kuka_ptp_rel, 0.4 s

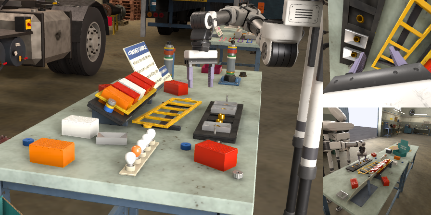R joints 74 104 -76 144 -65 82 -51, 503 30 113, -7 10 -99, 85 52 0, 68. Torso joints 626. Base. Camera 303 1583 427, 21 -95 -25, -97 -22 4

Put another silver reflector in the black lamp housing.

PTP_REL {A1 9.66, A2 0.50, A3 0.96, A4 -4.45, A5 0.10, A6 2.21, A7 2.90}
